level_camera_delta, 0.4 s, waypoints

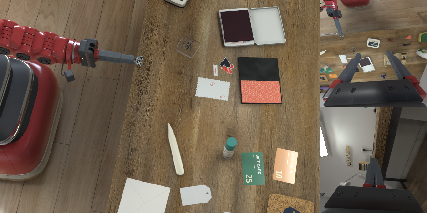R -77 1286 723, 99 0 -15, 0 100 0, 0. L 32 987 959, 0 100 0, 15 0 99, 80. Camera 2037, 0 91 41, 100 0 0

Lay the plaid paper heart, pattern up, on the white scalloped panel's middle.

R507475497501500505500 L500500500500500500500
